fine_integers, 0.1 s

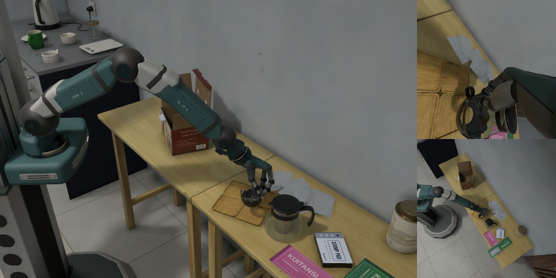R 747 -68 90, 10 -32 -94, 95 32 0, 0, tips 16 40 124, 22 50 126, 5 52 124. Base. Camera 550 -1075 923, 2 85 -53, 100 -3 -1
74729,-6829,8986,16597,23182,-2907,0,1561,4020,12379,2223,5035,12565,476,5192,12446,0,0,0

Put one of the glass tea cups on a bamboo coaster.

74744,-6827,8369,16594,23165,-2937,0,1959,6494,11204,1923,3259,11708,490,4682,12180,5,1,1
